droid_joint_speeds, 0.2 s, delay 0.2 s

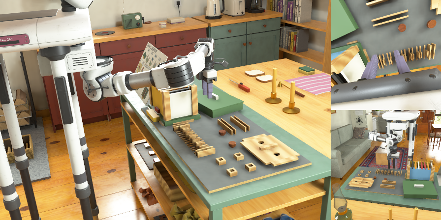R joints 44 102 -86 107 -77 90 56, 711 88 193, 1 0 -100, 13 -99 0, 40. Torso joints 646. Base. Camera 236 -1453 807, 16 91 -39, 98 -21 -7

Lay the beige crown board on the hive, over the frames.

[0.17, -0.14, -0.15, -0.39, -0.15, -0.06, -0.60, 0.64, 0.000, 0.000, 0.000, 0.00]
